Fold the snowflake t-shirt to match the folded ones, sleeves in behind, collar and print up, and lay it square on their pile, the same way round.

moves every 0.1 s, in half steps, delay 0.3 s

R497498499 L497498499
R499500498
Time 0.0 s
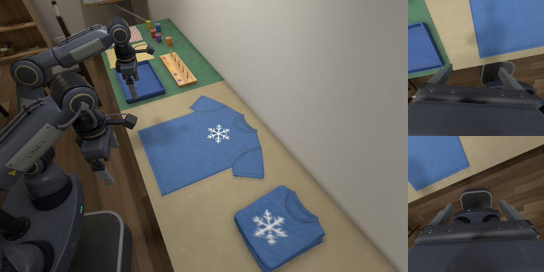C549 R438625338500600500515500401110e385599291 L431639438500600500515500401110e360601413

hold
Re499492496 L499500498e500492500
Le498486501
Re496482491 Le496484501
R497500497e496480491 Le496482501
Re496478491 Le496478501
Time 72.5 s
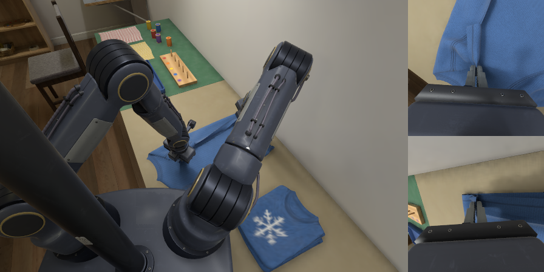C549 R542688445492586551541549423004e550573370 L476684384495596528582520446004e464557339

L500508496502494499500
hold
hold
L497500499
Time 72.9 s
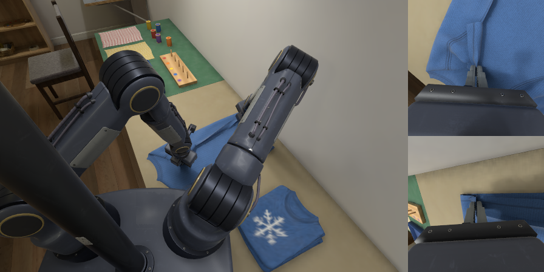C549 R543690444491584553541551425004e553576369 L477688383494595529585520451004e468560337

R499500498499500498520 L497500499500500500520
R499498496 L499498498
R499496496 L499496496
R500496496500500500500 L500494496
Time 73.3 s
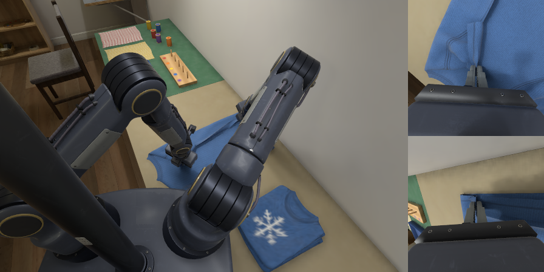C549 R543690444491584553541552425004e554576369 L477689383494595530586520453004e469561337

R501500491 L500494496
R500498494
R500496494 L499496496
R499494496 L499496496
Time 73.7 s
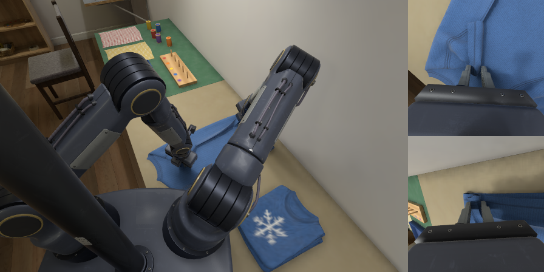C549 R543689444491584554541552425023e553575369 L477688382494595530586520453024e469560336

hold
hold
hold
hold
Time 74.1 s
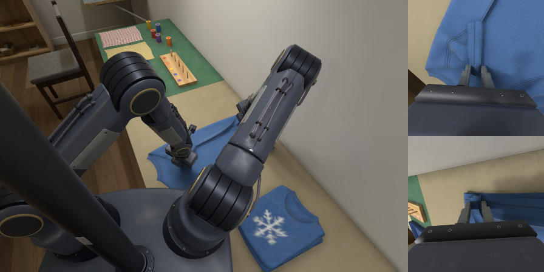C549 R543688443491584553541552425024e553574368 L477688382494595530586520453024e468560336

hold
hold
R498498501
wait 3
R506490483500500500508 L504492490500500500508
R512484471 L509484479
R515478468497500497500 L510478477499500498500
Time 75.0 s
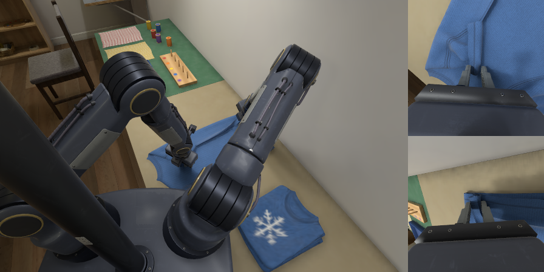C549 R543688444491584553541552425024e553574368 L477688382494595530586520453024e468560336

R509476473491500495500 L507476480
R506476476486500493500 L504474488495500498500
R506474478484500491500 L503474490493502499500
R506472478483500490500 L502470495490502497500
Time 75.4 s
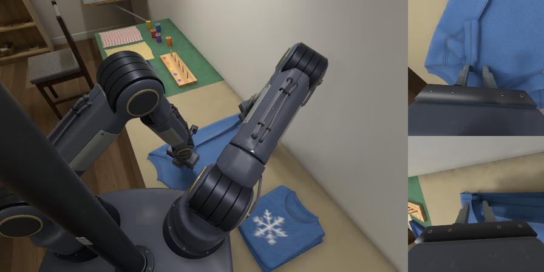C549 R545686440491584553541552425031e555571365 L479686379494595530586520453032e468558333

R506472476481500490500 L504468494490502497500
R504470479481500490500 L504468494490500497500
R503470481481500490500 L501470493490500497500
R500470483481500490500 L500470496490502497500
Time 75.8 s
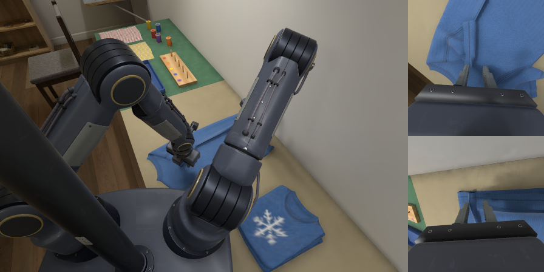C549 R547681435497590543544540420032e545562366 L480680377496597525586517451032e462552335

R499472486483500490500 L502470495490502497500
R497476486486500491500 L502474495492500497500
R495478487486500491500 L501474497492500497500
R494480490486500493500 L499478498493502499500
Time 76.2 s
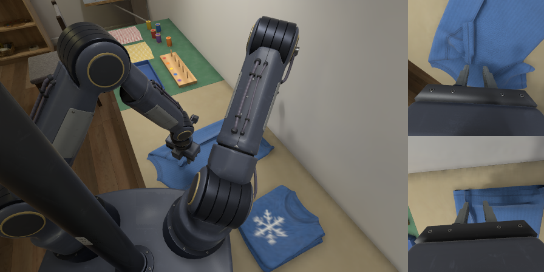C549 R548675431503595530546525415032e535556367 L481673376498598518585511449032e454547339

R493484492489498494500 L499480498
R498490494 L499488498497500499500
R499494496497500499500
R499498498
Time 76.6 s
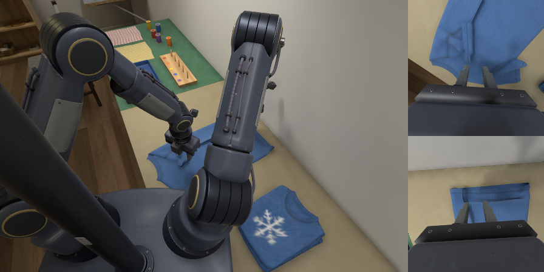C549 R547670429509597520548513413032e527554367 L482668376500599512585507448032e447545342

hold
hold
hold
L499500496
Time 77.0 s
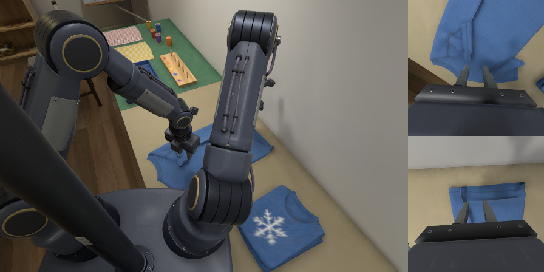C549 R547669428511598517548510413032e526554367 L482667376500599511585506448032e446544342

hold
L497500497
hold
hold
hold
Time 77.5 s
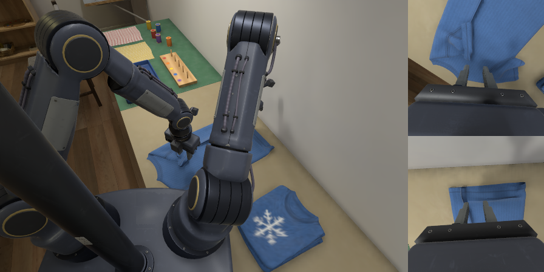C549 R547669428511598517548510413032e526554368 L482667376500599511585506448032e446544342

B496498500
B485494500
B470488500
B458483500
B451480501
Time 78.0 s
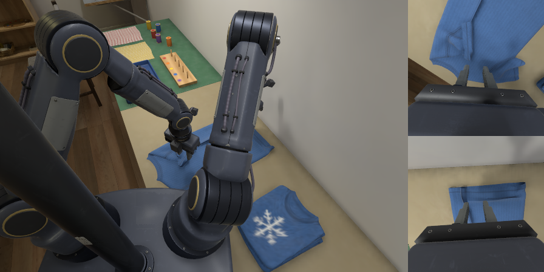C549 R547669428511598517548510413032e526554367 L482667375500599511585506448032e446544342

L501498497 B452481501
B458483500
B470488500
B485493500
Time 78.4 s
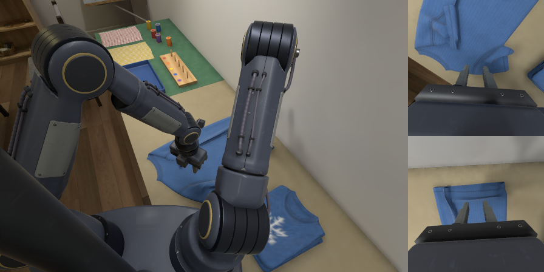C549 R554669412511598517548510413032e533553351 L489667359500599511585506448032e453544325

hold
hold
hold
hold
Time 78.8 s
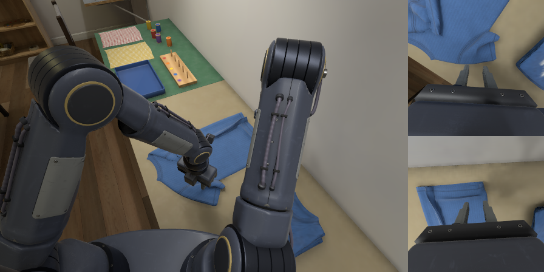C549 R560669398511598517548510413032e538554338 L495667345500599511585506448032e459544313

R503504497499500498500 L507506495497494499500
R506514500497500497500 L514518497496486500500
R509520501495500498500 L521526498493480499500
R513522499492500497500 L526528496493476499500
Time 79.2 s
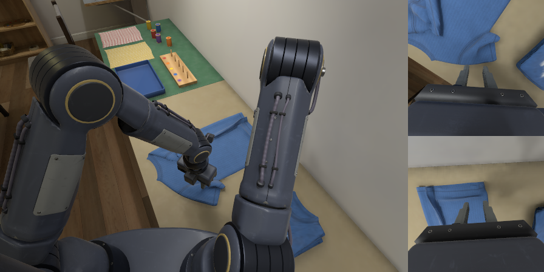C549 R560669399511598517548510413032e538554338 L494667346500599511585506448032e459544313

R513524499492500497500 L528530495491474499500
R511524500494500496500 L527530493491476499500
R509520501496500495500 L524526495493480499500
R508516499497500497500 L517522495495482498500
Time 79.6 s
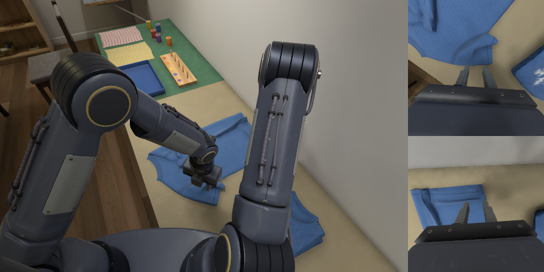C549 R562673400513598513548506413032e538557342 L499672346500600506592503460032e463549316

R504508499497500499500 L509512496
hold
L499498498
hold
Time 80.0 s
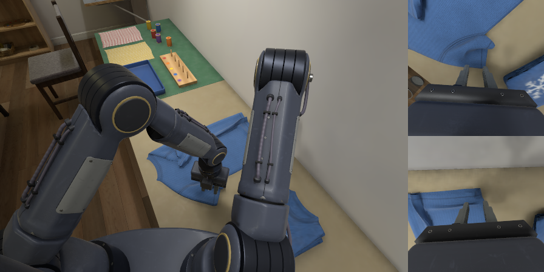C549 R564678400515598510549501413032e538562345 L504678345499600501597501475032e468555318

hold
hold
R499510498 L499512498
R500524500 L501526497
R500534500 L500536496498498501500
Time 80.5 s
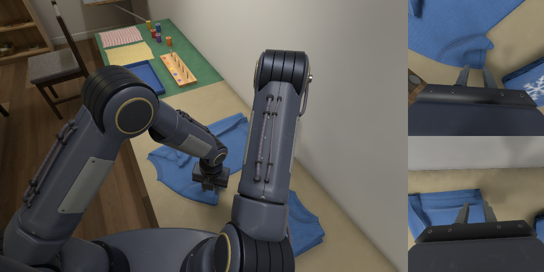C549 R565679400515598509548500413032e538562345 L505678345500600501597500476032e468555319

R498534501499500498500 L501538497
R498534501 L500538496499500498500
R500528500 L500530496
L499516498
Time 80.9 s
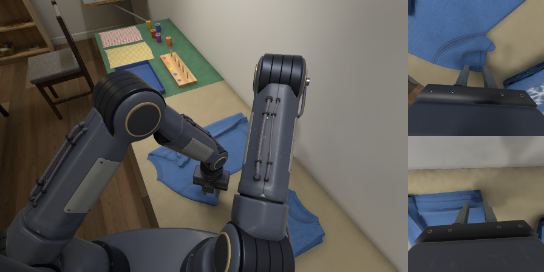C549 R565683400515598509548500413032e538566347 L505683345500600500597500477032e470559320

R499502498
hold
hold
hold
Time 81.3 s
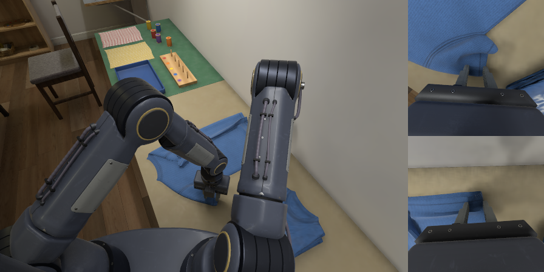C549 R565689401516598508548500412032e538570350 L506690345500600500597500477032e473563322

hold
R500500500 L499500498
R500502500 L499504496
R499502498
R497502499 L497504499
R499504498 L497504499
R499504498 L497506499
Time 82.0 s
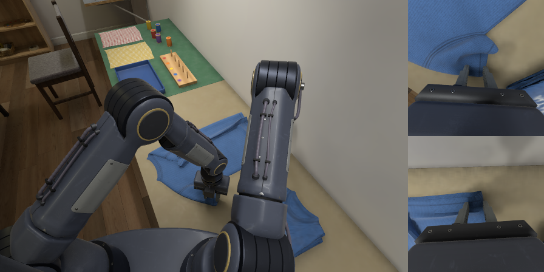C549 R565690401516598508548500413032e538571350 L506690345500600500597500477032e473564322

R499504498 L499504498
R499502498 L499504498
R499504498 L499504498
L499506498
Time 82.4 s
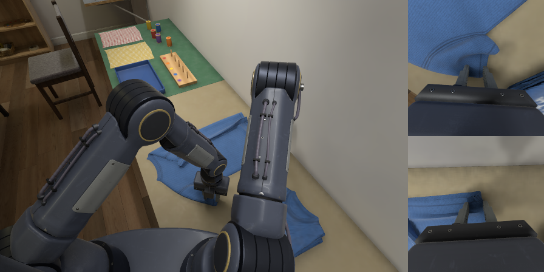C549 R565691401516598508548500413032e538572350 L506691345500600500597500477032e473564323

hold
hold
hold
L499504498
hold
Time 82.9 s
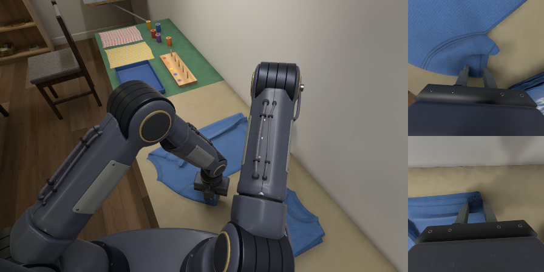C549 R565691401516598509549500413032e538572351 L506692345500600500597500477032e474565323

hold
R500502500500500500490 L497504499500500500490
R497502503 L494504500
R496502506 L489504500
R495502504
hold
R499502496500500500497
hold
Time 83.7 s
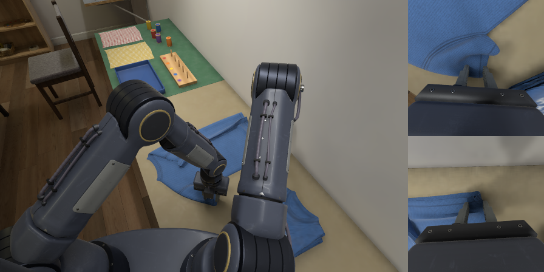C549 R565691402516598509549500413032e538572351 L505692345501600500597499477032e473565323

hold
hold
R499502498499500498493 L497504497500500500490
R496504501 L493504499
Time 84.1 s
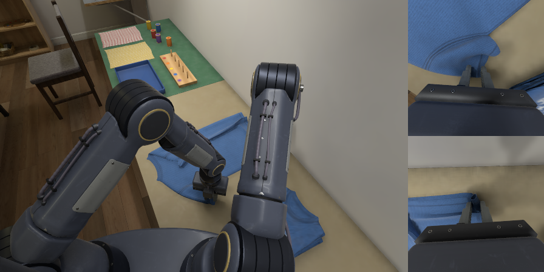C549 R565691402516598509549500413020e538572351 L505692345501600500597499477022e473565323

R495504504 L489504500
R495504504 L489504500
hold
hold
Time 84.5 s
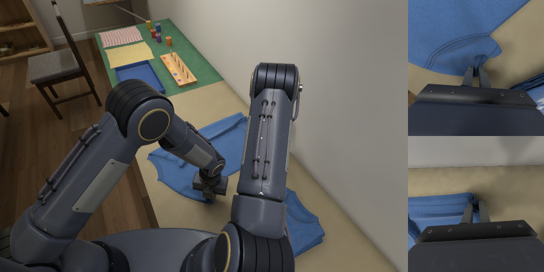C549 R565691402516598509549500413013e538573351 L505692345501600500597499477012e473565323

hold
R496504500500500500494 L493504499501500502494
R494504502500500500494 L488504498501500502494
R493504505500500500494 L488504498498500501494
L493504499498500501495
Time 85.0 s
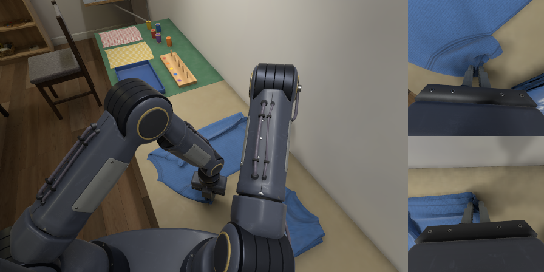C549 R565691403516598509549500413013e537573351 L504692346501600500597499477012e472564324

hold
hold
hold
L496504500500500500490
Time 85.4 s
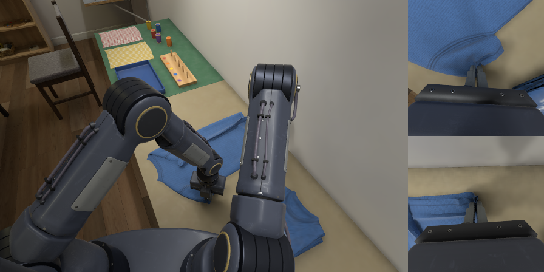C549 R564691404516598509549500413005e537574352 L503692346501600499597499477004e472564324

hold
hold
hold
R499502496 L493498494501506502500
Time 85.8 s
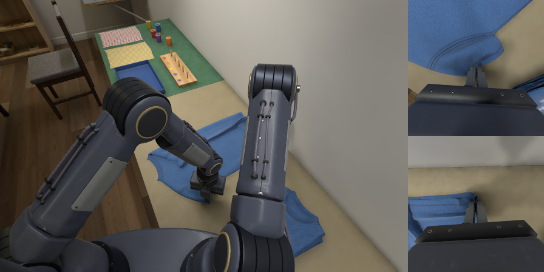C549 R564691404516598509549500413005e537574352 L503692346501600499597499477003e472564324

L490494487503512503500
R499500496 L489492483503516501500
L489490478500520500500
R497498497 L487490479500522500500
L486492480500522500500
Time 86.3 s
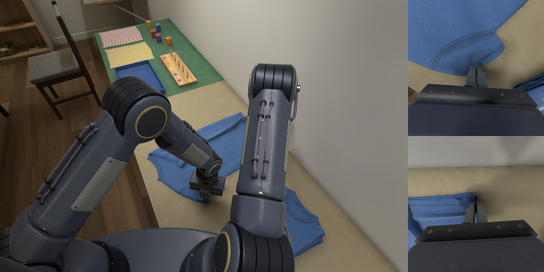C549 R564691404516598509549500413005e537573352 L502691345500600500596500473003e472563323

R499498498500502500495 L486496482500518500500
R499496498 L488496486500516500500
R497494499 L491490493499514498500
R498490501497500499500 L494482500497510497500
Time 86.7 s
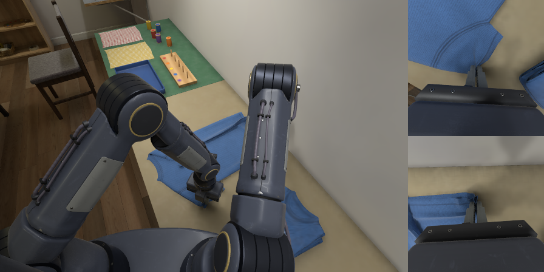C549 R564691404516598509549500413004e537573351 L500690341500600501591501459003e471561322

R498490501 L495478504497508497500
R496490501497500499500 L493476505499510496500
R498488501497500499500 L492472507498512494500
R497488503 L491472510496512495500
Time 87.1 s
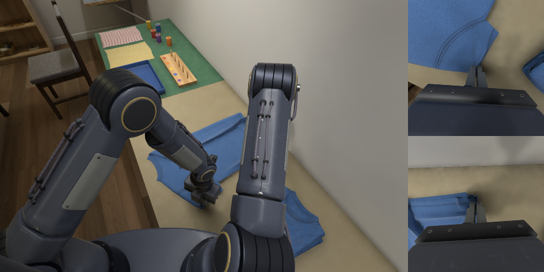C549 R564691404516598508548500412003e536573351 L498688339501600500587500451003e468558323

R497488503497500497500 L491472514496512495500
R495486504 L490472517496512495500
R495486504497500497500 L487470520498514494500
R495486504497500497500 L485470521497514493500
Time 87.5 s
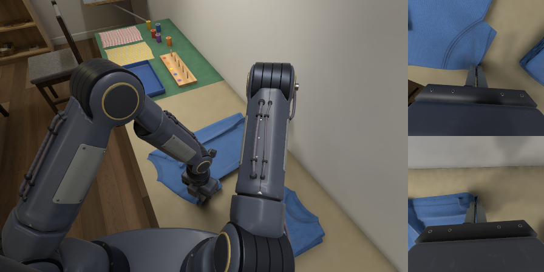C549 R563688405517598506548497412003e536572351 L497682341504600497582495443003e461555325

R493488505497500497500 L484472524495514493500
R494488507497500497500 L481472529495516493500
R495488509495500498500 L480472532495516493500
R493488509 L478474532495516493500
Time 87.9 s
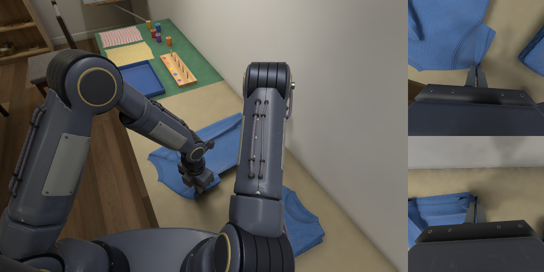C549 R563686406519598503548494412003e534572352 L494676346508600495576490436003e451552329

R493490509497500499500 L477476535497516493500
R491490510497500497500 L474478538497516493500
R492492512495500498500 L474480543495518493500
R492492512495500498500 L472484543495518493500
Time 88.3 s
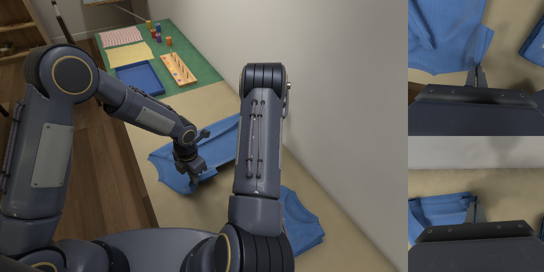C549 R562684408520598501548491413003e532573352 L490671353512599490567485428003e440552334

R494494511495500498500 L473488545495516493500
R491494510497500497500 L473492545495516493500
R492496512497500497500 L473496545494518491500
R492498512495500498500 L473500545496518491500
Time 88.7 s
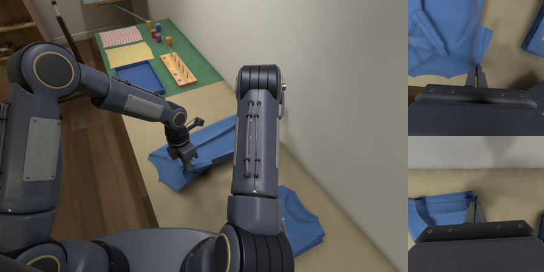C549 R560682410521598498548488413003e530575353 L486667360515598486558480421003e429555338

R492500512495500498500 L473502545497518493500
R492500512497500497500 L472506543495518493500
R494502511497500497500 L474510543495516493500
R493504509495500498500 L475514540497516493500
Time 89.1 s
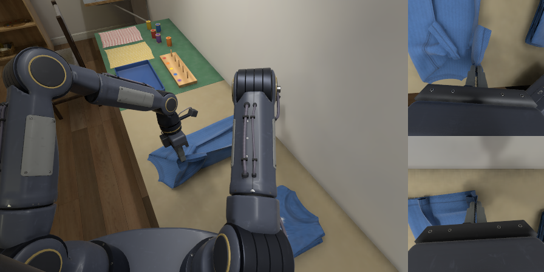C549 R559682413523597494547483413003e529579355 L479666372519596480545473415003e421560343

R495506509495500498500 L476516537497516493500
R494506507497500497500 L479518534495516493500
R494506507497500497500 L480520532495516493500
R494506507497500497500 L481522529498516494500
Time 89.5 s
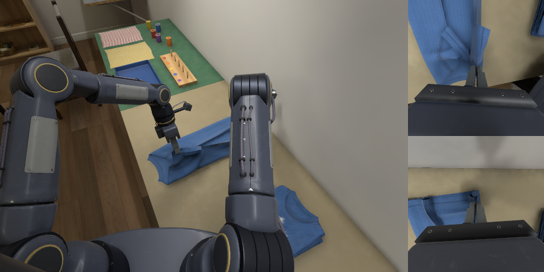C549 R557682416525597492547480414003e527584357 L474667380521595475534469411003e417569348

R494506507497500497500 L483522526498514494500
R496506506497500499500 L485524523498514494500
R497508503497500499500 L487526520497514493500
R497508503497500499500 L490526517498514494500
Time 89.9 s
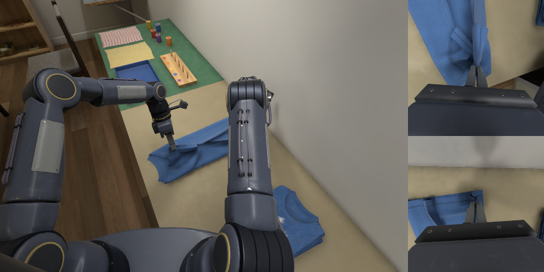C549 R556684418527596488546476415003e526589358 L470672388522592469520464409003e416578352

R496508501497500497500 L489524515496512495500
R498508501497500497500 L490522513496512495500
R498508501497500499500 L491524510498512494500
R500508500497500499500 L494522507499510496500
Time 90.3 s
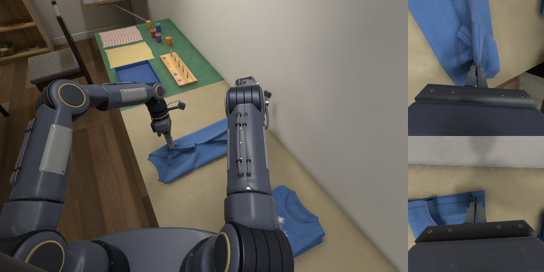C549 R555686420527595486546475415003e526594359 L467677393523591465510462408003e416587355

R498506501497500499500 L495520504499510496500
R497506499 L496518501499510496500
R499502498499500498500 L497512499
hold
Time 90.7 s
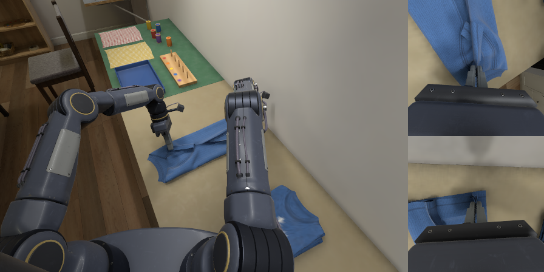C549 R555688421529594484546472416003e526598360 L465683396523589460500459409003e418595357

L497498499500500500500
hold
hold
hold
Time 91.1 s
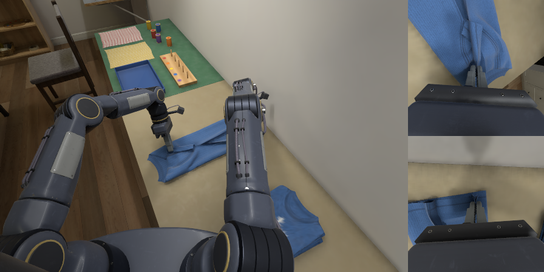C549 R555689421529594483545470416003e526601360 L465686396523588459496459409003e419599358

hold
L501498497
R500500496 L501496497
hold
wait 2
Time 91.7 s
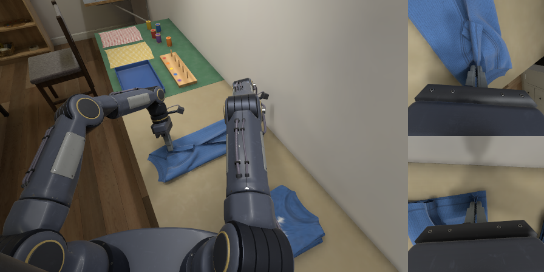C549 R555689421529594483546470416003e526601360 L465686396523588459496458409003e419599358

R501498497 L498500501
L497502503
L496502506
L494502507
L494504507
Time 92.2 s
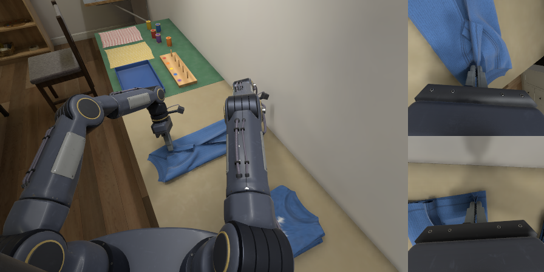C549 R555689421529594483546470416003e526601360 L465686397523588458496458409003e419600358

L494504507
L496502506
hold
hold
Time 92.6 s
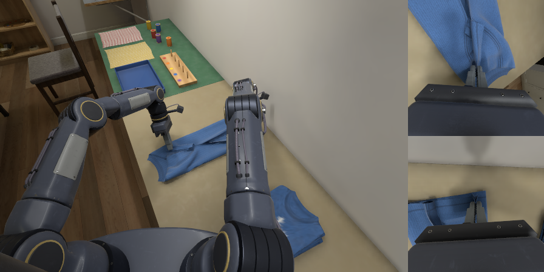C549 R555689421529594483546470416003e526601360 L464686399523588458496458409003e420602358

hold
L506498498
L513498501
L518500501
L515498500
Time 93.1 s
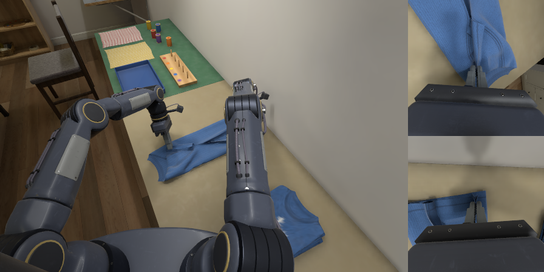C549 R555689421529594483546470416003e526601360 L464687400523588459496458409003e421603358

L508498499
L504498499
R499498496
hold
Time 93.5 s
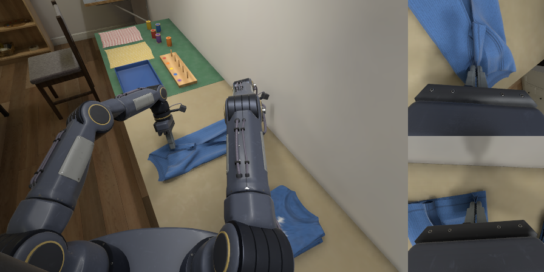C549 R555689421529594483546470416003e526601360 L467687400523588458496458409003e424605358

R499498496500500500521 L499498496500500500521
R499496498
L497496499
R497494499 L497494499
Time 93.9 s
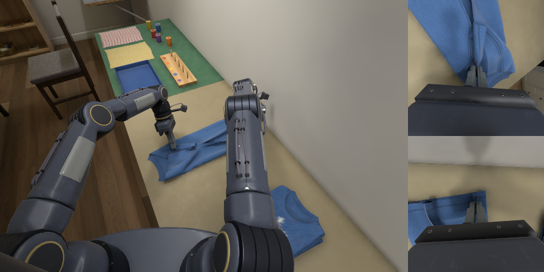C549 R555689421529594483546470416003e526601360 L467687400523588458496458409003e425606358

R497492499 L497492499
R496492501 L497492499
R498492501 L498492501
hold
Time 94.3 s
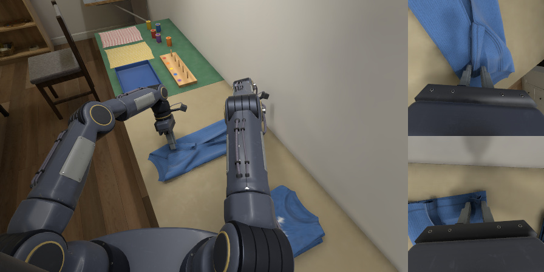C549 R555689421529594483546470416024e526601360 L467687401523588458496458409021e425605358

hold
hold
R495498504503498501516 L496490506500500500516
R492496512508498503500 L493482516
R491496514510500504500 L495476515502500499500
